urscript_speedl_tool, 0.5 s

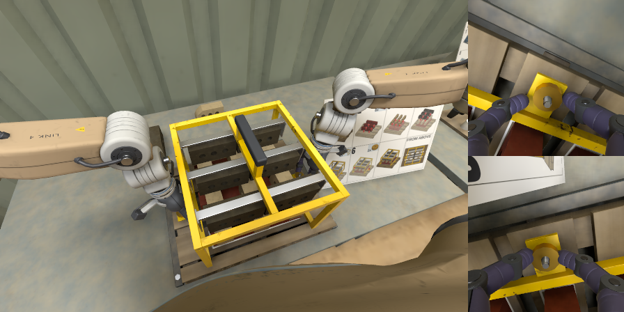R 212 548 333, -7 100 -2, 4 -2 -100, 22, tips 0 -20 145, 0 18 146. L -146 547 215, 8 100 3, -72 3 69, 35, tips 0 26 146, 0 -26 147. Base. Camera 618, 0 80 60, 100 0 0

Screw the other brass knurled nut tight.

speedl(in_tool([0.000, 0.000, 0.000, 0.00, 0.00, 0.00]), a=5) # right
rq_move(241) # right
set_thumb([0.000, 0.000, 0.000]) # right
set_index([0.000, 0.000, 0.000]) # right
speedl(in_tool([0.000, 0.000, -0.001, 0.00, 0.00, -2.02]), a=5) # left
rq_move(194) # left
set_thumb([0.000, -0.010, 0.000]) # left
set_index([0.000, 0.007, 0.001]) # left
set_base([0.000, 0.000, 0.000])
